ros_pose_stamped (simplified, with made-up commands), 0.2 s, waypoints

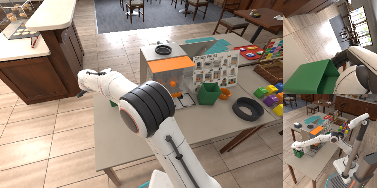R 548 579 190, 35 -35 -87, 77 63 6, 104, tips 22 5 177, 34 130 178, 9 131 178, -14 60 80, -31 60 72. Base. Camera 16 186 827, 63 23 -74, 34 -94 0
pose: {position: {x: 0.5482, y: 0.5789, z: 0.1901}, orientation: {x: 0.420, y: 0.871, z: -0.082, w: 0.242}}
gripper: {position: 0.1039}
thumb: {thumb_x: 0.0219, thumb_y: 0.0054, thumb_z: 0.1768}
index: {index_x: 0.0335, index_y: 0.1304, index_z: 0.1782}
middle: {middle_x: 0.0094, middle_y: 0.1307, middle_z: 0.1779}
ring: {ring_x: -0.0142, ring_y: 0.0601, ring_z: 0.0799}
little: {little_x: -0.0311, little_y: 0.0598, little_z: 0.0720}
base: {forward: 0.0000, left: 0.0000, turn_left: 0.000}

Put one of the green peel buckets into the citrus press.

pose: {position: {x: 0.5566, y: 0.4717, z: 0.1901}, orientation: {x: 0.423, y: 0.868, z: -0.087, w: 0.246}}
gripper: {position: 0.0895}
thumb: {thumb_x: 0.0228, thumb_y: 0.0364, thumb_z: 0.1757}
index: {index_x: 0.0324, index_y: 0.1148, index_z: 0.1786}
middle: {middle_x: 0.0091, middle_y: 0.1142, middle_z: 0.1768}
ring: {ring_x: -0.0146, ring_y: 0.0599, ring_z: 0.0801}
little: {little_x: -0.0303, little_y: 0.0595, little_z: 0.0720}
base: {forward: -0.0005, left: 0.0003, turn_left: 0.000}
